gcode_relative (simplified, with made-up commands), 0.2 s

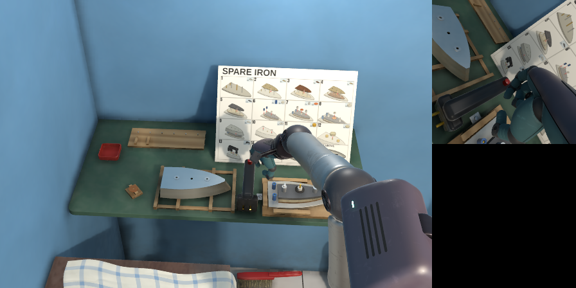R 507 -165 951, 2 0 -100, 97 -22 2, 11, tips 17 28 106, 18 64 108, 6 43 74, -10 40 66, -21 39 60. Base. Camera -202 623 2014, 56 -48 -67, -66 -75 0

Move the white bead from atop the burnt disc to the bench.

G91 G1 X-25.6 Y-23.6 Z-1.5 A0.1 B0.0 C5.3 S0.7
M100 (thumb) 0.2 4.0 -1.5
M100 (index) 0.7 -2.1 -1.1
M100 (middle) 0.1 -0.5 -1.7
M100 (ring) 0.5 0.0 -1.8
M100 (little) -0.2 0.1 -1.6
